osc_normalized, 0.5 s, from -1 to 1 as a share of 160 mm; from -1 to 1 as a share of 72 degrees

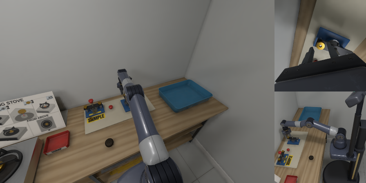R 739 -55 106, -1 0 -100, -76 -65 0, 47. Base. Camera 21 120 759, 70 -30 -65, -39 -92 0

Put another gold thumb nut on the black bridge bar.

[-0.142, 0.546, 0.218, -0.001, 0.001, 0.163, 0.05, 0.000, 0.000, 0.000]
